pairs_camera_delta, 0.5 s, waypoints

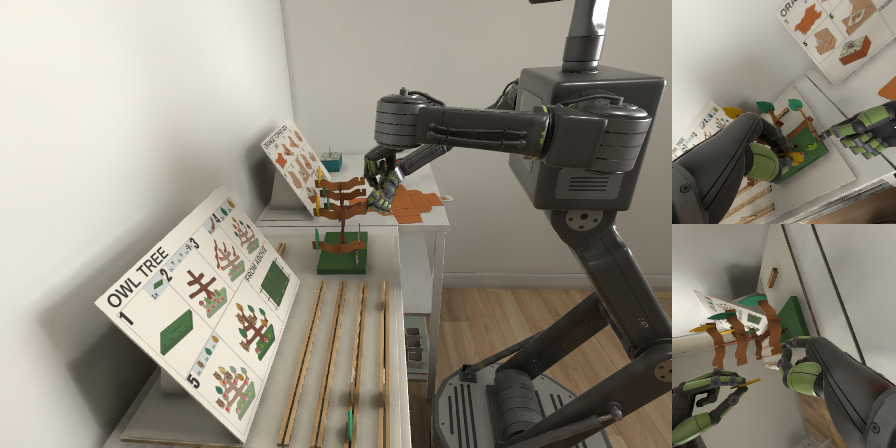R 133 -75 1118, 8 11 -99, -62 78 4, 0, tips 33 78 95, 29 110 121, 5 40 64, -10 37 59, -22 37 55. L 117 -107 1035, -1 94 35, 99 4 -9, 0, tips 15 -39 124, 24 -52 125, 6 -52 125, -10 -43 56, -22 -42 51. Base. Camera 554, -7 -89 -44

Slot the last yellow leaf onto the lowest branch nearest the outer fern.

R: position x=+0 y=+0 z=+0 rotation rx=+0.1 ry=+0.0 rz=+0.0 thumb thumb_x=+0 thumb_y=+1 thumb_z=-1 index index_x=+0 index_y=+0 index_z=+1 middle middle_x=+0 middle_y=+0 middle_z=+0 ring ring_x=+0 ring_y=+0 ring_z=+0 little little_x=+0 little_y=+0 little_z=+0 | L: position x=-41 y=-4 z=+51 rotation rx=+0.3 ry=-0.2 rz=+0.3 thumb thumb_x=+1 thumb_y=-13 thumb_z=-5 index index_x=-2 index_y=+6 index_z=-3 middle middle_x=+0 middle_y=+7 middle_z=-4 ring ring_x=+0 ring_y=+0 ring_z=+0 little little_x=+0 little_y=+0 little_z=+0 | base forward=+0 left=+0 turn_left=+0.0
